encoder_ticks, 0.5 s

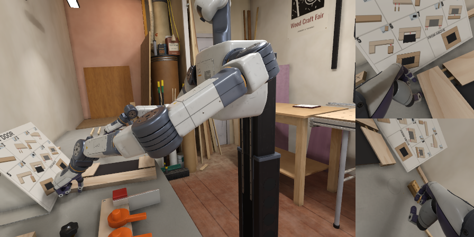R joints 8 54 -10 101 34 -51 2, 570 -454 81, 21 -30 -93, 96 24 15, 7, tips 18 31 106, 18 62 108, 7 44 74, -10 40 66, -21 39 60. L joints 65 10 -87 58 46 -39 66, 685 -52 17, -2 -34 -94, -100 8 0, 18, tips 15 -24 124, 15 -70 125, 6 -43 74, -10 -40 66, -22 -39 60. Torso joints 785. Base. Camera 432 679 386, -25 -95 -18, -96 27 -8
2138,2666,1938,3196,2438,1464,2068,7,18,31,106,18,62,108,7,44,74,-10,40,66,-21,39,60,2782,2158,1056,2710,2566,1606,2803,18,15,-24,124,15,-70,125,6,-43,74,-10,-40,66,-22,-39,60,785,0,0,2048

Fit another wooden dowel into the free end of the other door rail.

2336,2586,1796,2979,2256,1531,1914,6,18,31,106,18,62,108,7,44,74,-10,40,66,-21,39,59,2781,2158,1056,2712,2563,1606,2807,18,15,-24,124,15,-70,126,6,-43,75,-10,-40,66,-21,-39,59,785,0,0,2048
